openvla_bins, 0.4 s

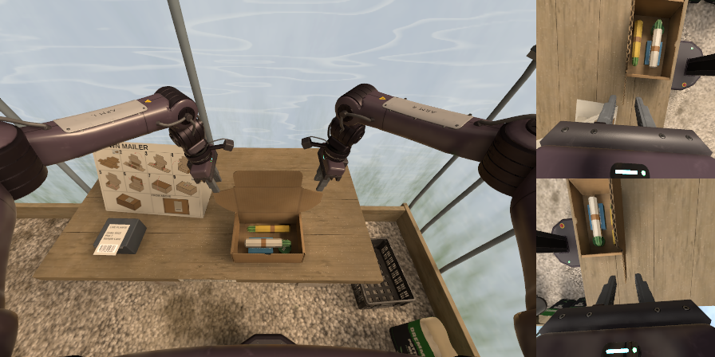R 164 13 703, -17 66 73, -1 -75 67, 33. L -164 17 699, 18 64 75, 0 76 -65, 33. Base. Head 0 49. Camera 1617, 0 -65 -76

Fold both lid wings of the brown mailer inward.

123 152 153 128 130 130 0 133 148 156 123 130 130 1 128 128 128 128 128
